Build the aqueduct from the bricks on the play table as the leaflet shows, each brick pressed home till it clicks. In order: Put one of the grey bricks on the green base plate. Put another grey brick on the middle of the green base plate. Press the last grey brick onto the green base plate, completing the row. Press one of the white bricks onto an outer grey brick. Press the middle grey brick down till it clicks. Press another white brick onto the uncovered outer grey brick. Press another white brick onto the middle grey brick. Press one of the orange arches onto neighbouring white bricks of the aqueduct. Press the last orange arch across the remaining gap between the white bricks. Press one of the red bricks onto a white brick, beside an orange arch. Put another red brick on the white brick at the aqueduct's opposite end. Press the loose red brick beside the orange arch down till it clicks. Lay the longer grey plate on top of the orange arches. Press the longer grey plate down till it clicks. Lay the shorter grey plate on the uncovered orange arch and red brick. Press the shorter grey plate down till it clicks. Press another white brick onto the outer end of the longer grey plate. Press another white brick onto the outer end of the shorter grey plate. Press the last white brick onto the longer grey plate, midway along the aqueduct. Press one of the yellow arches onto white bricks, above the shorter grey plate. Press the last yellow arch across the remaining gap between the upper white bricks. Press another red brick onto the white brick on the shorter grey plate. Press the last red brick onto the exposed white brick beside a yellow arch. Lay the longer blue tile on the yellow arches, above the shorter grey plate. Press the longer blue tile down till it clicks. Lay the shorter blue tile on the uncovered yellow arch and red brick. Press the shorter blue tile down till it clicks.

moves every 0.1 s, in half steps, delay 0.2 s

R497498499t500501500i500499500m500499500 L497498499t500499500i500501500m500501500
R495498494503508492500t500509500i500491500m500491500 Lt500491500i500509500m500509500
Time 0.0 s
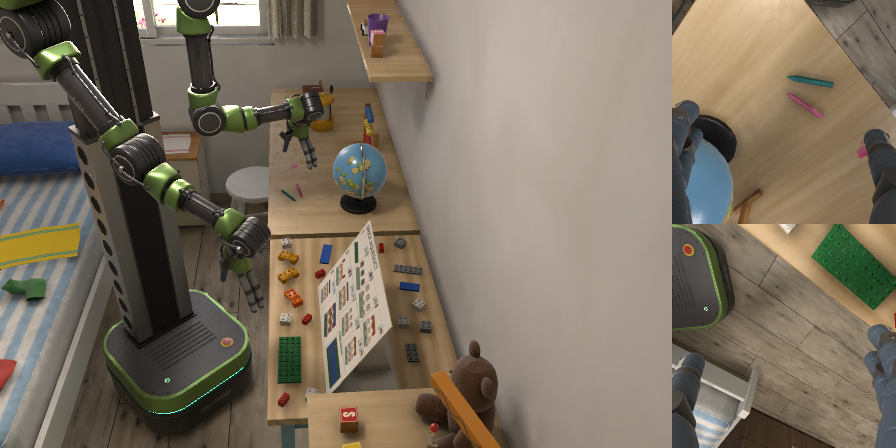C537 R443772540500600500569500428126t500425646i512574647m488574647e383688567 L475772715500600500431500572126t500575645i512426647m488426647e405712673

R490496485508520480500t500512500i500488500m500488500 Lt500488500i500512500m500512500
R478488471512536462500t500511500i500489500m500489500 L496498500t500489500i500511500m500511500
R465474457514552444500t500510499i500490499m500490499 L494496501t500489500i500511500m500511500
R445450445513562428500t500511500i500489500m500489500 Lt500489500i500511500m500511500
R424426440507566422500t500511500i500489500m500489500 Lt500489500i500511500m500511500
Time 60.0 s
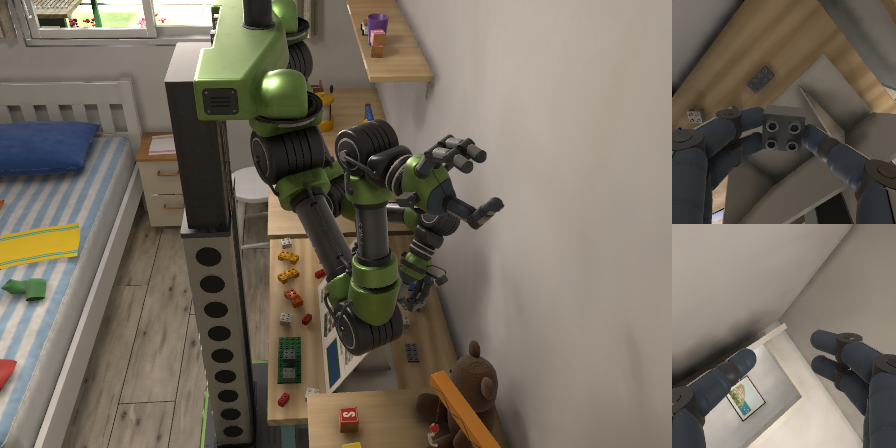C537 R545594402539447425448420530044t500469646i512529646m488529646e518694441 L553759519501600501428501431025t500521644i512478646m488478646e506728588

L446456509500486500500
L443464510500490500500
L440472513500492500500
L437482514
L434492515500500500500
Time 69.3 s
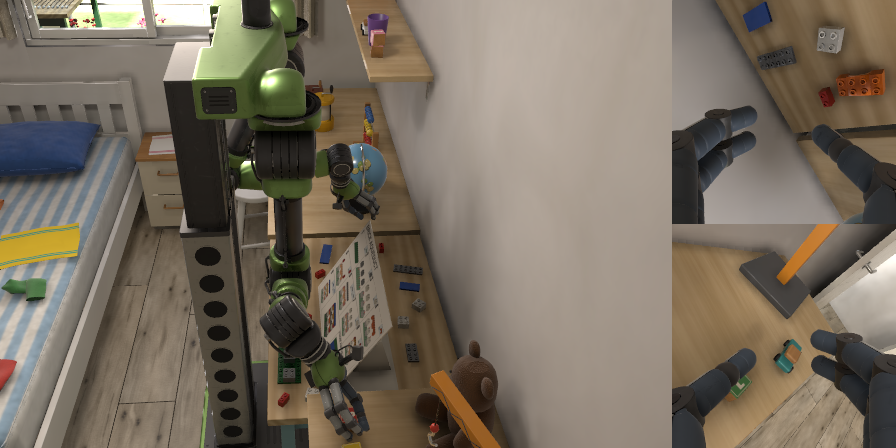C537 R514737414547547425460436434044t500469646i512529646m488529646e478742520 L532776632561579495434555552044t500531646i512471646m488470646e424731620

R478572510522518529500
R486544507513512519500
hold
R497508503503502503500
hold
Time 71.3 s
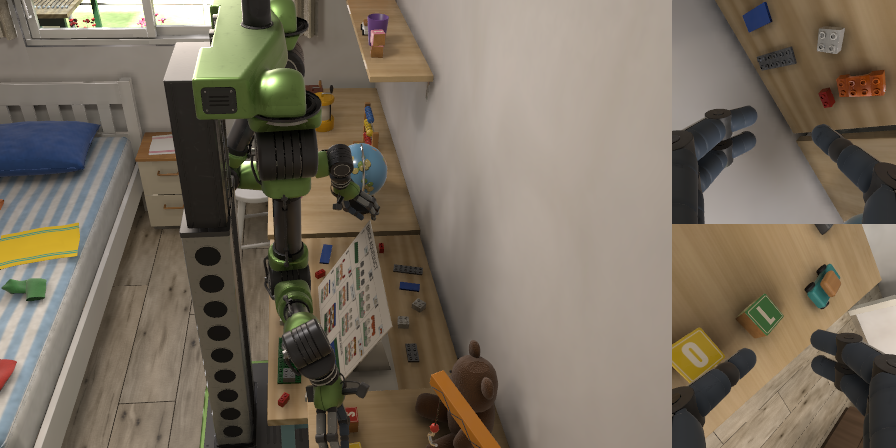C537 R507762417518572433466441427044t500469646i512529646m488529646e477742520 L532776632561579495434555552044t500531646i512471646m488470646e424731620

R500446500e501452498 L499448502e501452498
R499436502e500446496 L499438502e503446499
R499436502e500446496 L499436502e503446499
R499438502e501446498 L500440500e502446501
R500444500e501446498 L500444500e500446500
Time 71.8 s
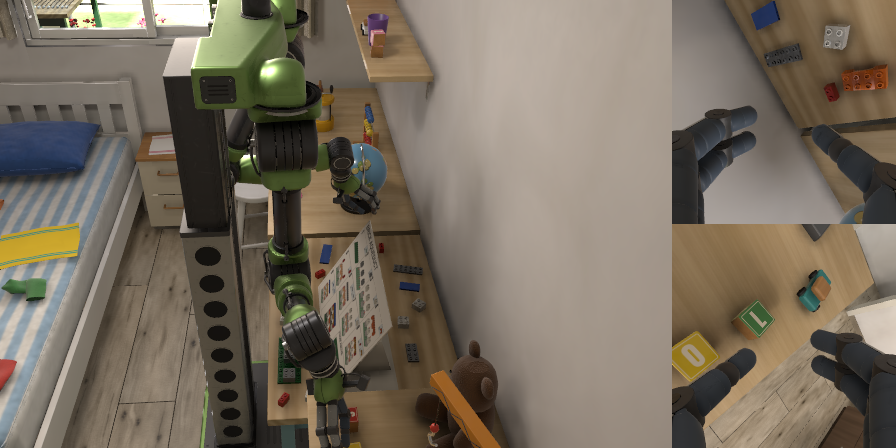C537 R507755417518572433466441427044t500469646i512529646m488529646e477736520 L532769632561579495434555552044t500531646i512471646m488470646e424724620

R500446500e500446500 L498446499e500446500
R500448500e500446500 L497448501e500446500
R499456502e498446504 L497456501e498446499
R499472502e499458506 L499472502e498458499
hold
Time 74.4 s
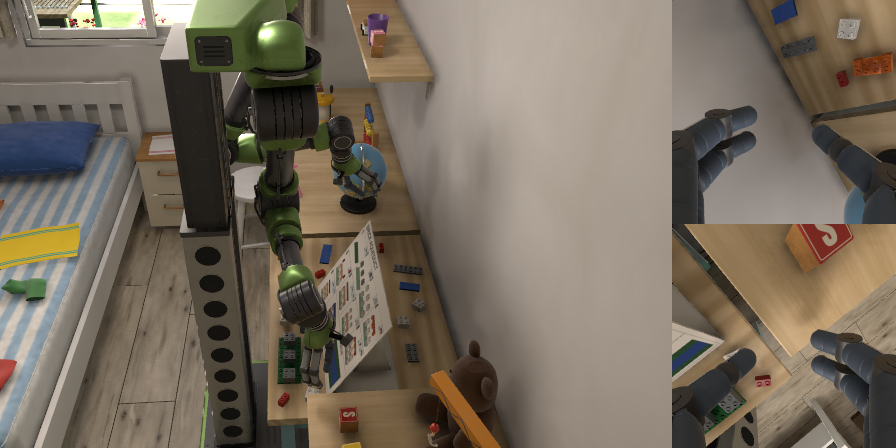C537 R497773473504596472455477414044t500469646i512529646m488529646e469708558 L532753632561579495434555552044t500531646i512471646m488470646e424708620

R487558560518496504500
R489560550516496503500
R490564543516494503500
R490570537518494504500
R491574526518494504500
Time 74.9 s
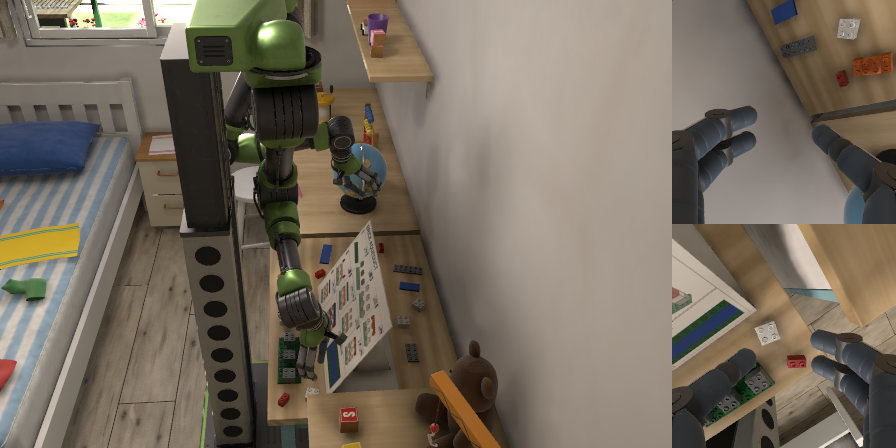C537 R493787490502599486458488410044t500469646i512529646m488529646e468705562 L532754632561579495434555552044t500531646i512471646m488470646e424708620

R492578518518494504500
R494570504514494504500
R496558494510496502500
R498540486
R498526484
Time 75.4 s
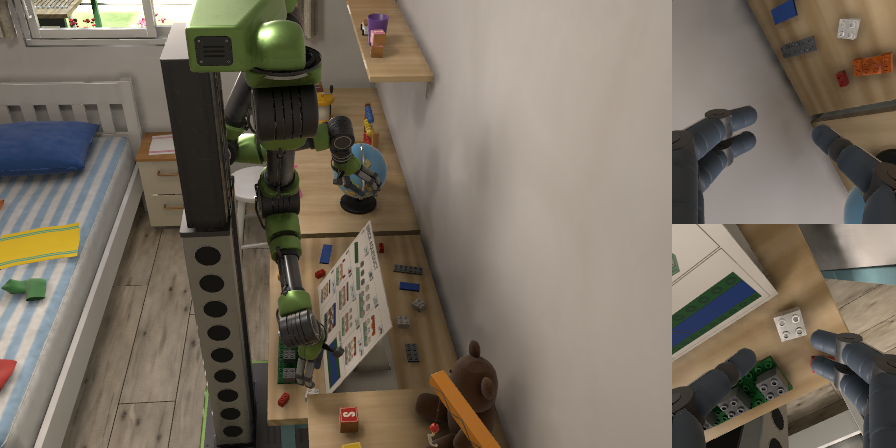C537 R492801496501600497462497408044t500469646i512529646m488529646e470709556 L532753632561579495434555552044t500531646i512471646m488470646e424708620

R499514488
hold
hold
hold
R501512498500478500500
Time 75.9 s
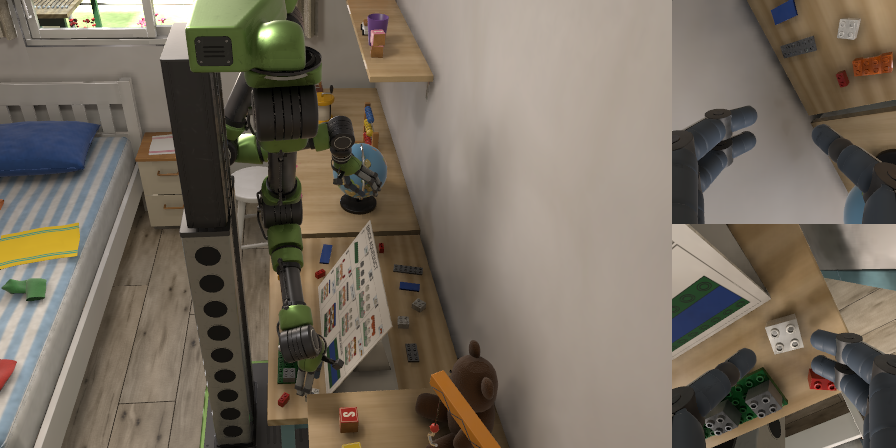C537 R491808493500600500463500407044t500469646i512529646m488529646e471711552 L532753632561579495434555552044t500531646i512471646m488470646e424708620

R501524498500460500500
R502534496501462498500
R499536497501476498500
R501534498
R500528500t500504500i500496500m500496500
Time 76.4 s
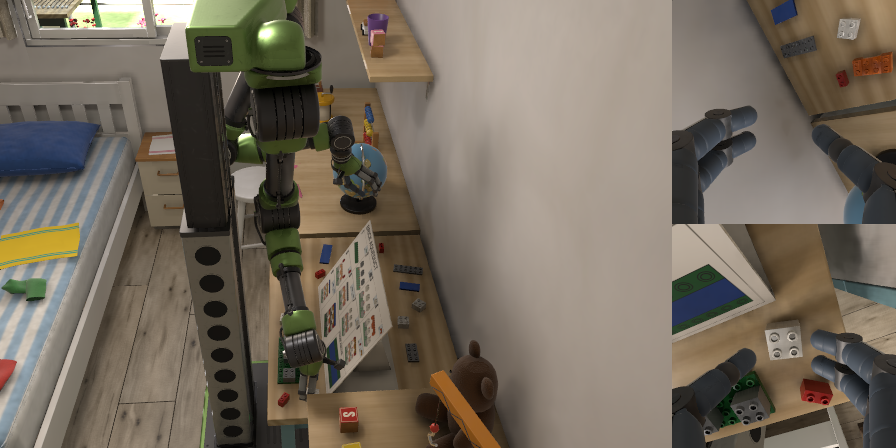C537 R492812493500600500479500402044t500469646i512529646m488529646e470713548 L532753632561579495434555552044t500531646i512471646m488470646e424708620

R500522500t500512500i500489500m500489500
R500516500t500507498i500495499m500495499
Rt500502500i500498500m500498500
Rt500503499i500498499m500498499
Rt500514496i500489497m500489497
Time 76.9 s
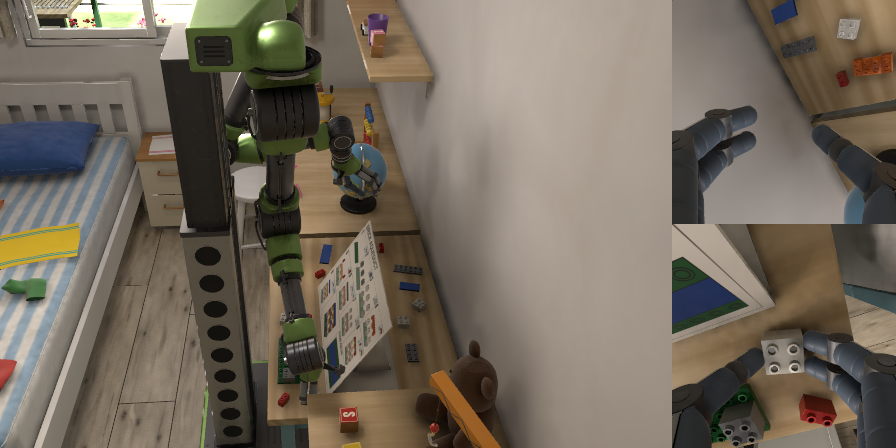C537 R491817493501600500482500402030t500476645i512523646m488523646e470714545 L532753632561579495434555552044t500531646i512471646m488470646e424708620

Rt500524490i500482494m500482494
Rt500527487i500478492m500478492
Rt500526488
Rt500524489
Ri500478492m500478492
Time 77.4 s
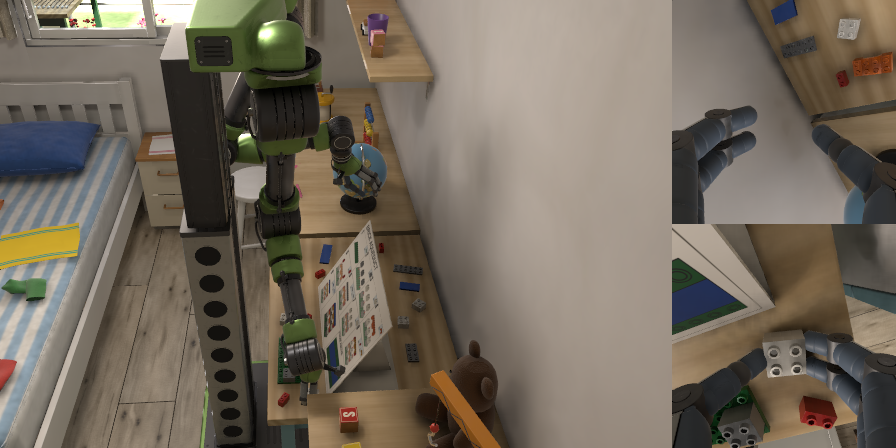C537 R492817493501600500482500402025t500480644i512522646m488522646e470714545 L532753632561579495434555552044t500531646i512471646m488470646e424708620

R500496500
R500490500
R498482504
R499478513
R500468520503504499500
R504452526503508499500
R511436516503516499500
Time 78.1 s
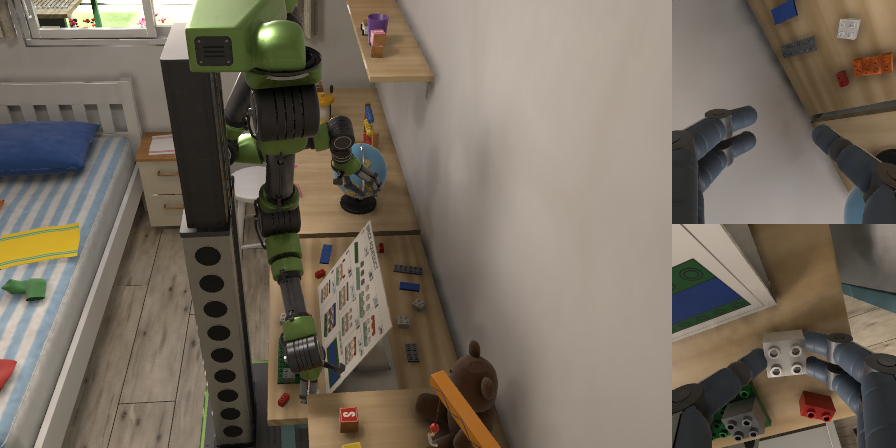C537 R492815493501600500482500402025t500480644i512522646m488522646e470713546 L532753632561579495434555552044t500531646i512471646m488470646e424708620

R514428502504524502500
R518428484504530502500
R519434476504532502500
R519438471504532502500
R519442471505530502500
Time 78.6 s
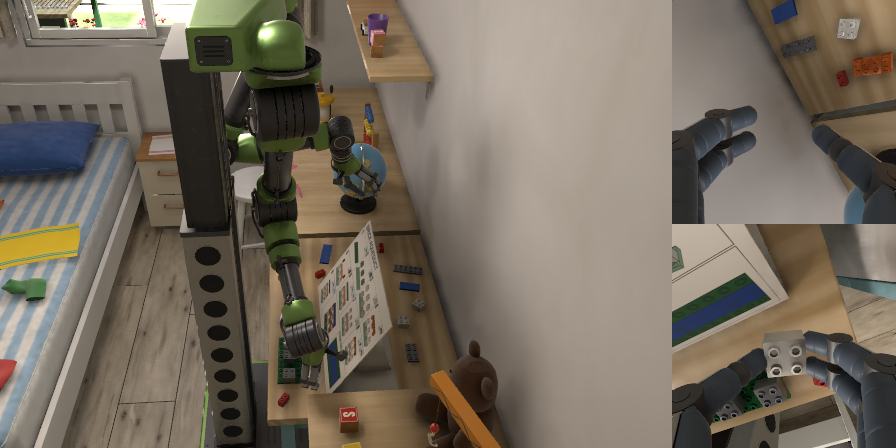C537 R493803496500600502470502405025t500480644i512522646m488522646e468711553 L532754632561579495434555552044t500531646i512471646m488470646e424708620

R518444469505530504500
R520444470505530504500
R521444468503530503500
R520442470503530503500
R524436465503534503500
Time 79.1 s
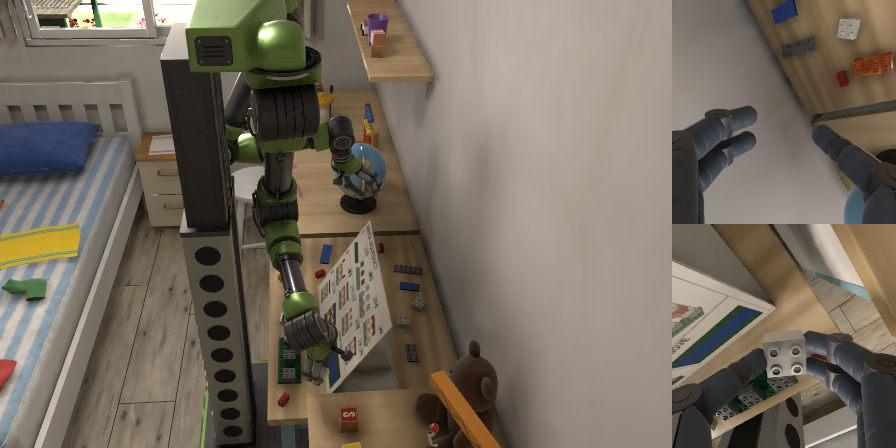C537 R497791490499600505450504414025t500480644i512522646m488522646e468711551 L532753632561579495434555552044t500531646i512471646m488470646e424708620

R531424459505540504500
R542404451507548505500
R553386445507556505500
R564372445508560508500
R577368453507558510500
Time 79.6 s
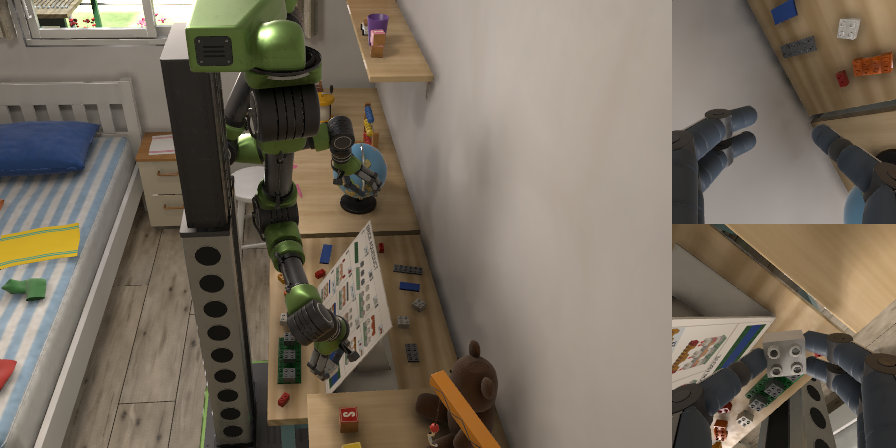C537 R502778483498600507432504427025t500480644i512522646m488522646e469713547 L532753632561579495434555552044t500531646i512471646m488470646e424708620

R584376467506548511500
R585394485503534512500
R578418502501520512500
R570438516500508511500
R561454525498500510500 L500500500
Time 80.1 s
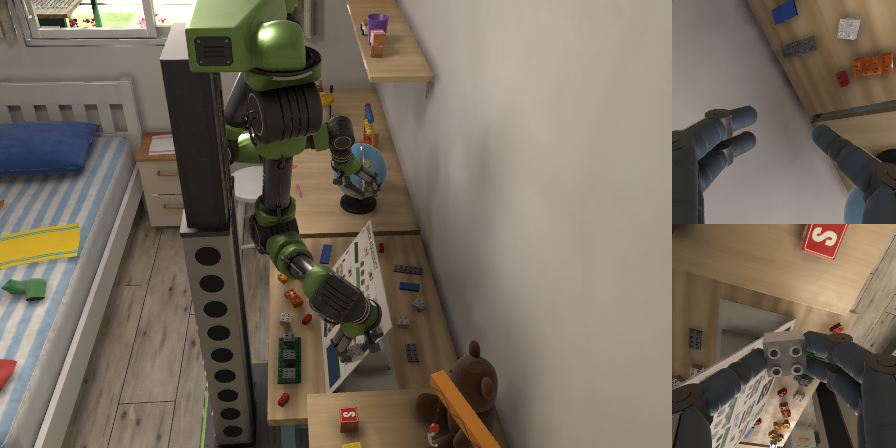C537 R516753474495599513409501458025t500480644i512522646m488522646e468717534 L532753632561579495434555552044t500531646i512471646m488470646e424708620

R554464531498494510500t500523490i500477491m500477491
R549472537495488511500
R547478543495482511500
R543486552493476510500
R536492562493468510500
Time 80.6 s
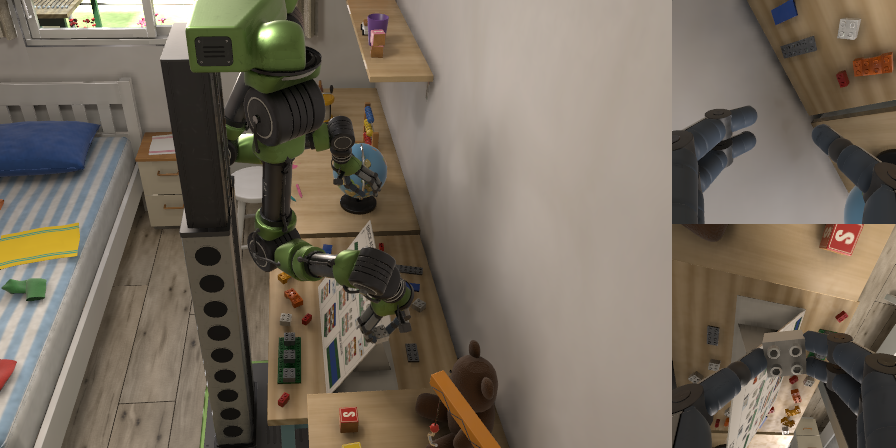C537 R530742477487598512408492461025t500480644i512522646m488522646e469719523 L532753632561579495434555552044t500531646i512471646m488470646e424708620

R524502579491456511500
R509514598487442510500
R490524607486434507500
R474532602488432503500
R464534587491438500500
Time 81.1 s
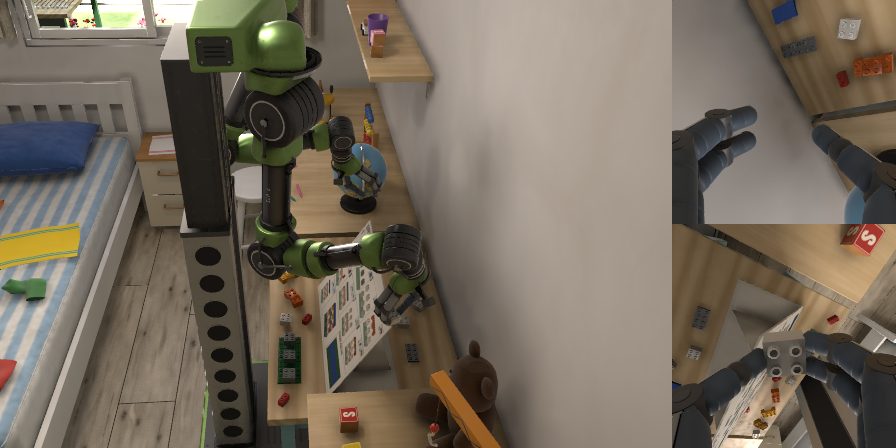C537 R538740491476597500423481440025t500480644i512522646m488522646e469719518 L532754632561579495434554552044t500531646i512471646m488470646e424708620

R460534572494444499500
R461534559495450498500
R459534552497454497500
R458536551499452497500
R451540552502448496500
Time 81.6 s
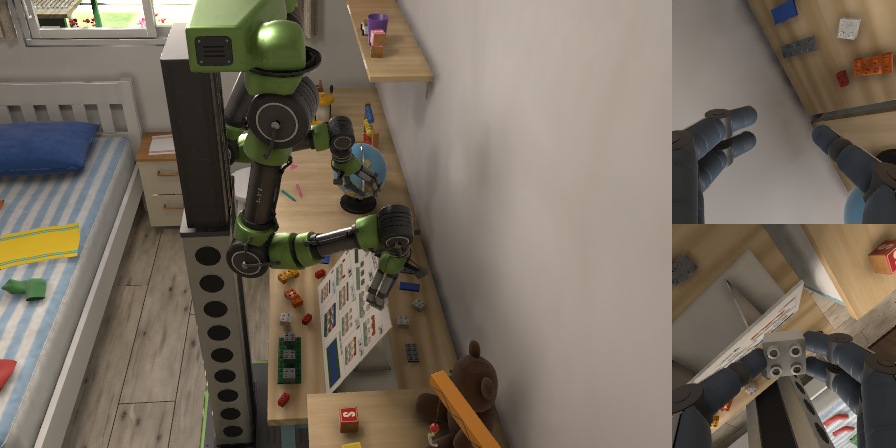C537 R532747509479596482455474414025t500480644i512522646m488522646e455717517 L532754632561579495434555552044t500531646i512471646m488470646e424708620

R443550556502438496500
R431560557504426495500
R420572557508414497500
R409582554512404499500
R400590552514394502500
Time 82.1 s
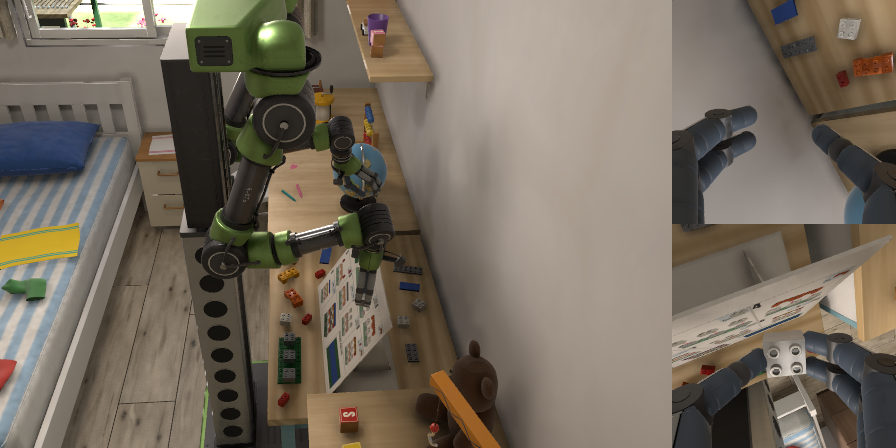C537 R522756520490596475492474404025t500480644i512522646m488522646e441712510 L532754632561579495434555552044t500531646i512471646m488470646e424708620

R394598547515388505500
R391604544516384507500
R388608540516384509500
R387610538515386511500
R388610536515390511500
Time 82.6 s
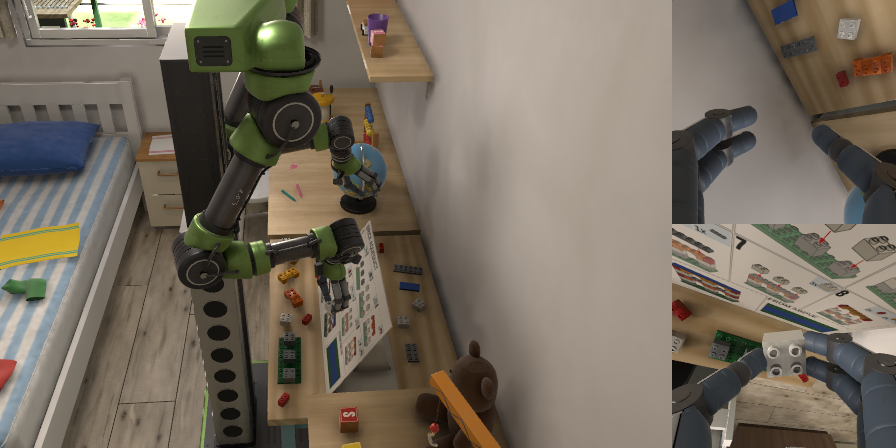C537 R504772529505598481553481417025t500480644i512522646m488522646e431705493 L532753632562579495434555552044t500531646i512471646m488470646e424708620

R397608531512400512500
R412602527510414511500
R431592522508434508500
R453576517506456507500
R471556511505474504500
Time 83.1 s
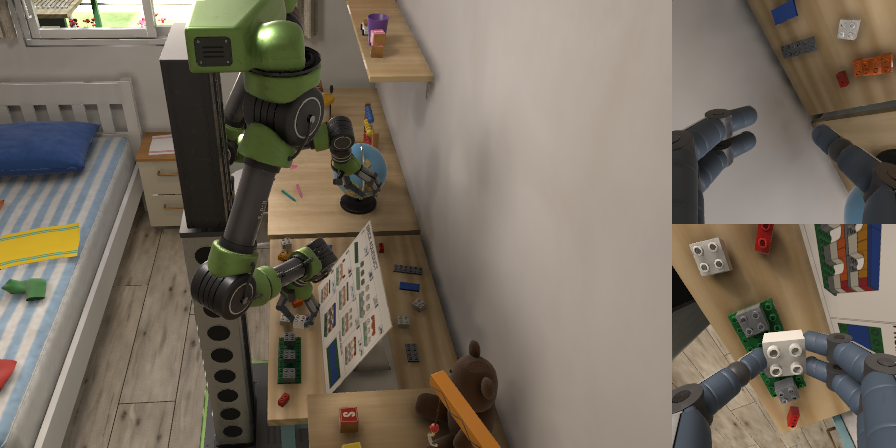C537 R482795537507600496597492478025t500480644i512522646m488522646e451705471 L532753632561579495434555552044t500531646i512471646m488470646e424708620

Rt500523491
R494514504
hold
hold
hold
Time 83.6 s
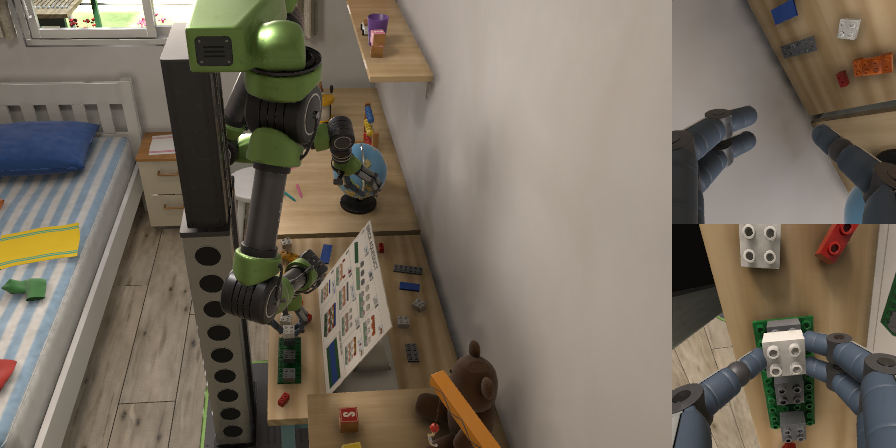C537 R474808540505600501600495505025t500479644i512522646m488522646e462708471 L532753632561579495434555552044t500531646i512471646m488470646e424708620

R502502501499500502500
R504504502500502504500t500522492i500479492m500479492
R504506502
R502506501
R502506501
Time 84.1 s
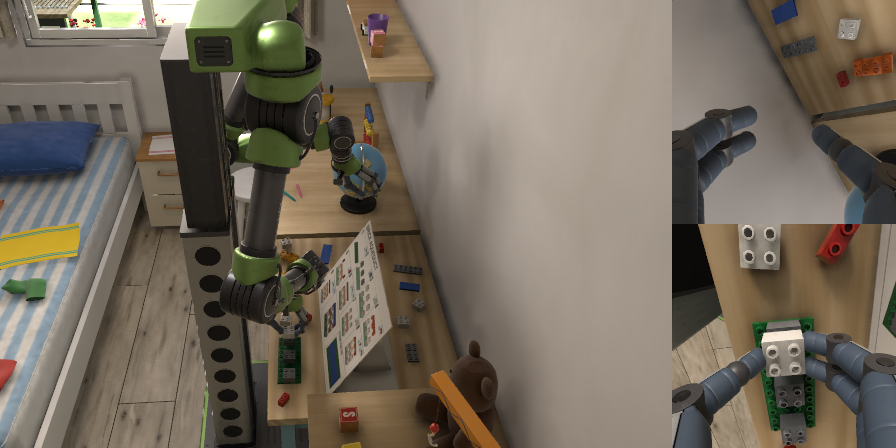C537 R474809540503600501600497504025t500479644i512521646m488521646e461709472 L532753632561579495434555552044t500531646i512471646m488470646e424708620

R500508500
R500512500t500522492i500481493m500481493
R500514500
R500514500t500521492
R500516500
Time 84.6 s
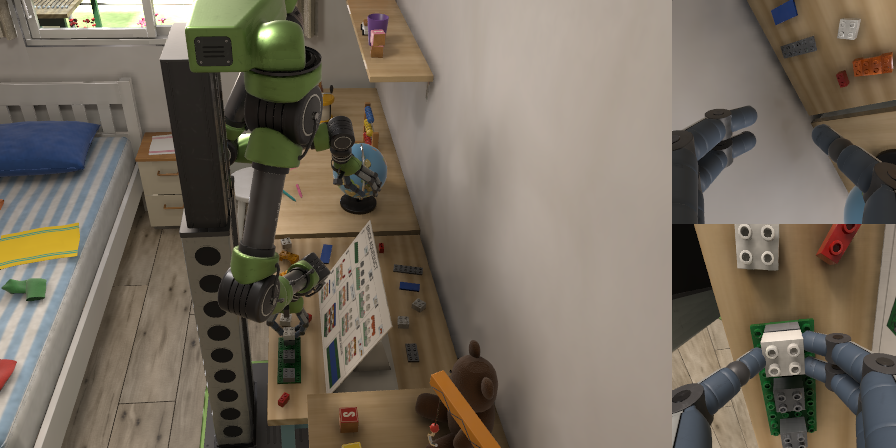C537 R474810540502600501600498504025t500478645i512521646m488521646e460709473 L532753632561579495434555552044t500531646i512471646m488470646e424708620

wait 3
R500506500t500516495i500485495m500485495
R500502500t500505499i500495499m500495499
Rt500499500i500501500m500501500
R500502500t500498500i500502500m500502500
Rt500497500i500503500m500503500
Rt500496500i500504500m500504500
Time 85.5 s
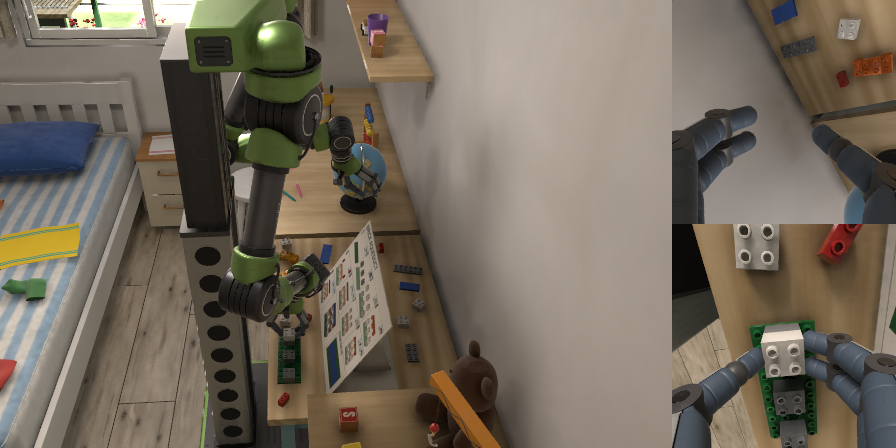C537 R474811540502600501600498504028t500477645i512522646m488522646e460709473 L532754632561579495434555552044t500531646i512471646m488470646e424708620

Rt500494500i500506500m500506500
hold
hold
R499486502t500498501i500502501
R500472500t500503501i500497501m500497501
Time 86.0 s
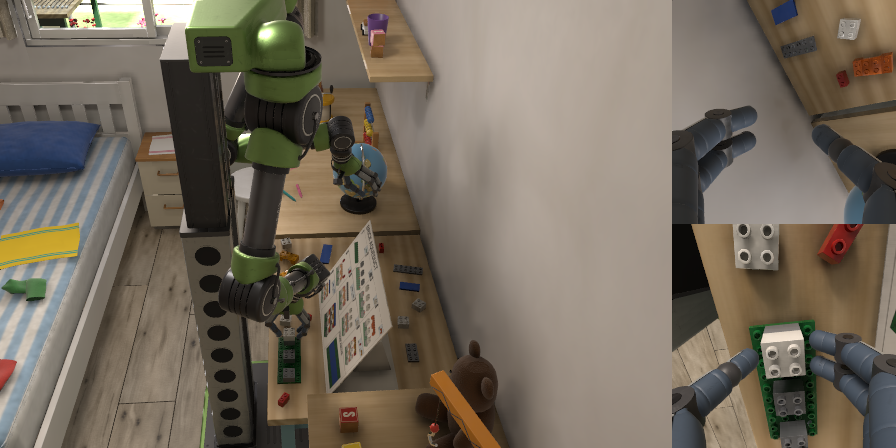C537 R474811540502600501600498504040t500471645i512528646m488528646e461709473 L532753632561579495434555552044t500531646i512471646m488470646e424708620

R500452500500496500500t500511501i500489501m500489501
R500442496500488500500t500512500i500488500
R499448487498460499500t500513500i500487500m500487500
R500464476498432499500t500505499i500496499m500496499
R503480469497406501500t500513495i500490496m500490496
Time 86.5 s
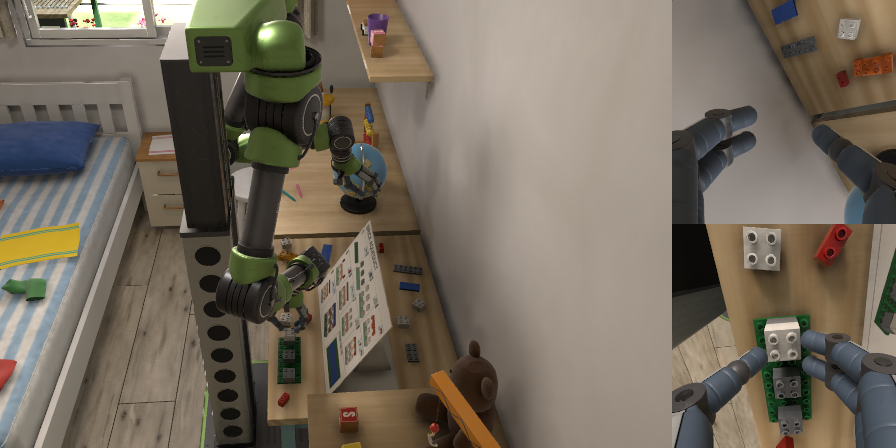C537 R474805540502600501600497506027t500478646i512522647m488522647e460708471 L532753632561579495434555552044t500531646i512471646m488470646e424708620

R504492462497394501500t500503499i500497499m500497499
R504498462497390501500t500510497i500492498m500492498
R503500460497388501500t500496503i500501502m500501502
R502504461497388501500t500501500i500499500m500499500
R502508461497388501500t500495502i500503501m500502501
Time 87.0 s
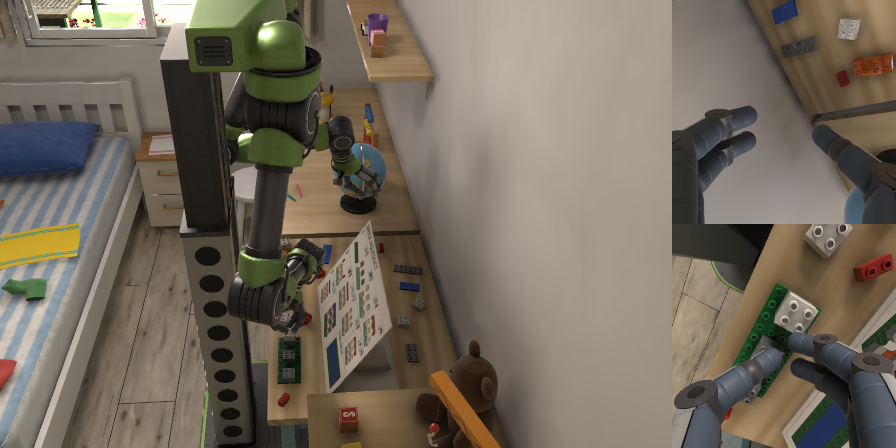C537 R475800533502600502574498568002t500491643i512511645m488511645e465708469 L532753632561579495434555552044t500531646i512471646m488470646e424708620

R503512464496398500500t500497501i500502501m500501501
R503518469496410500500
R502528477498436499500m500501501
R499538487498458499500
R498530495
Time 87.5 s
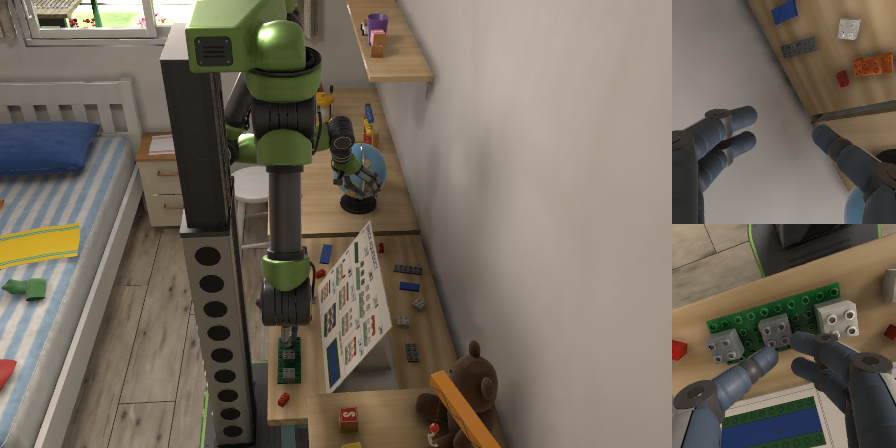C537 R475803525500600500509500600009t500486645i512513647m488513647e480708466 L532753632561579495434555552044t500531646i512471646m488470646e424708620

R499518497
R500506500500498500500
hold
hold
hold
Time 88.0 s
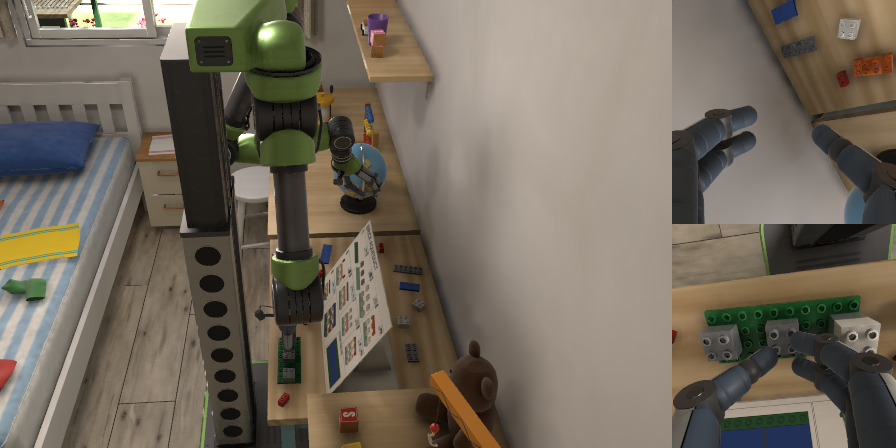C537 R475807524500600500496500600010t500486645i512513647m488513647e485708468 L532753632561579495434555552044t500531646i512471646m488470646e424708620

R498506499t500502499i500498499m500498499
R498512499t500505498i500496498m500495498
R498516499t500502499i500498499m500498499
R500516500t500504498i500496499m500496499
R500516500t500507497i500494498m500494498
R499516502t500509497i500493498m500493498
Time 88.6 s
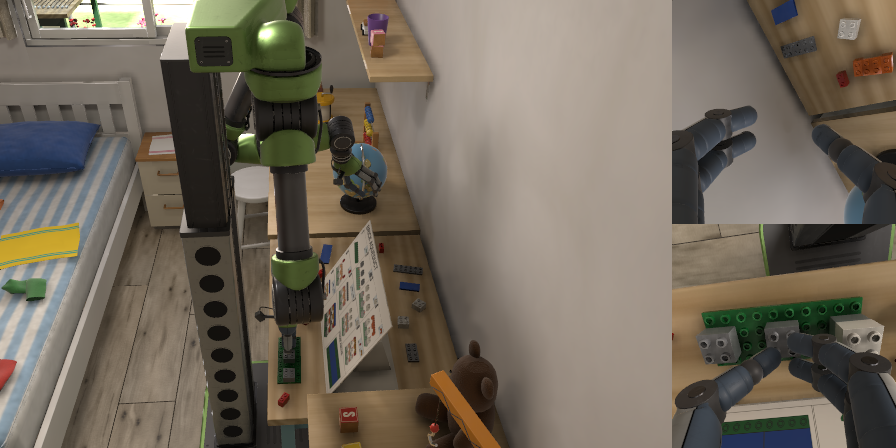C537 R475808524500600500496500600005t500489644i512511645m488510646e485709469 L532753632561579495434555552044t500531646i512471646m488470646e424708620

R499518502t500506498m500495498
R499520502t500493504i500505503m500505503
R500520500m500506503
R500520500i500508504m500508504
R500522500t500491504i500509504m500509504
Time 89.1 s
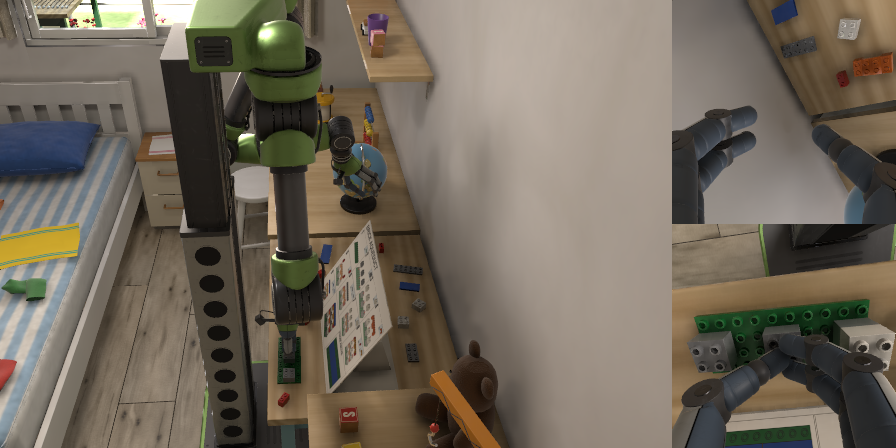C537 R475812524500600500496500600000t500495642i512505643m488504644e485709470 L532753632561579495434555552044t500531646i512471646m488470646e424708620

Rt500489505i500511505m500511505
Rt500488505i500512505m500513505
Rt500486506i500514506m500514506
Rt500485506i500516507m500516506
Rt500483506i500517507m500517506
R499508497t500482507i500519508m500519507 L498512499500492504500
R499486497t500480507i500520508m500520507 L498534499501478512500
R503464497t500479507i500522508m500522507 L496566498502460521500
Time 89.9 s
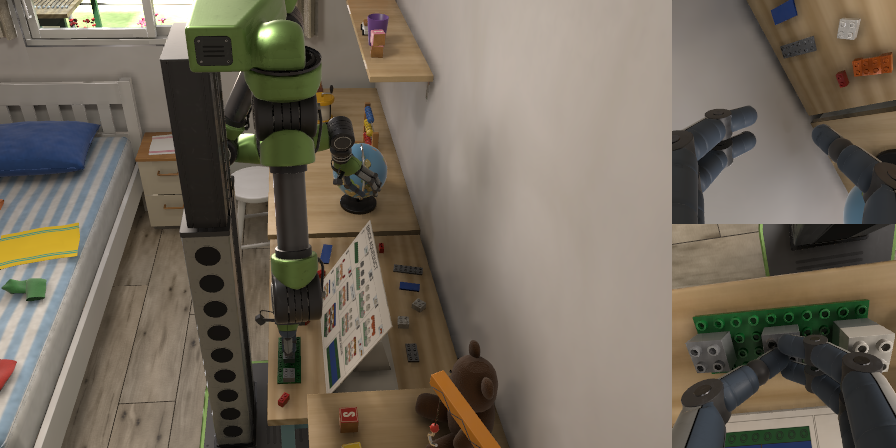C537 R475812524500600500496500600000t500495642i512504643m488504643e484710470 L532754632561579495434555552044t500531646i512471646m488470646e424708620

R511446494t500481505i500519505m500517505 L494598499499440526500
R534430493500504496500t500502499i500499499m500497499 L494616499496426529500
R567424486499512488500t500511497i500489496m500489497 L492620499494418528500
R597424479497518481500t500512496i500488496m500488496 L494604499492420523500
R615426472495522476500t500508498i500492498m500492498 L495582498493430516500
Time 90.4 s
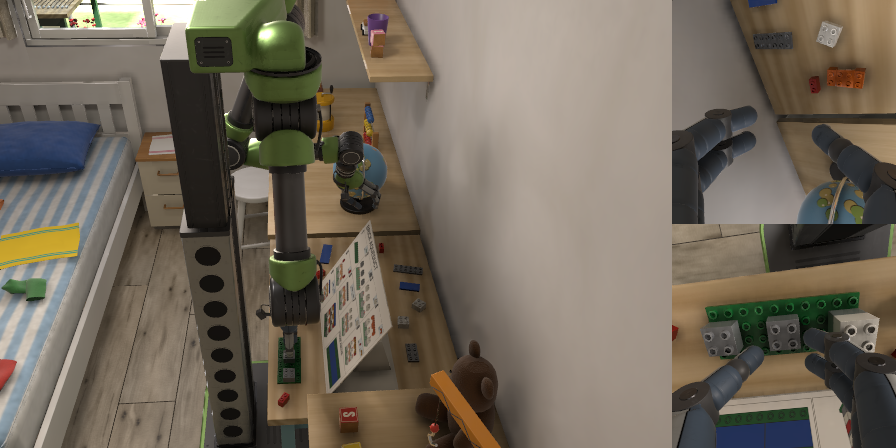C537 R477805524501600500496500600032t500475649i512524651m488524650e483708466 L531768632550586511416545530044t500531646i512471646m488470646e432712625

R618426467493524475500i500496499m500496499 L495564498493440512500
R608426463492524474500 L497550497493444510500
R596428461493522477500 L502544496491442509500
R578434462492520479500 L505540493490434509500
R565440463493518482500 L509538491489426506500
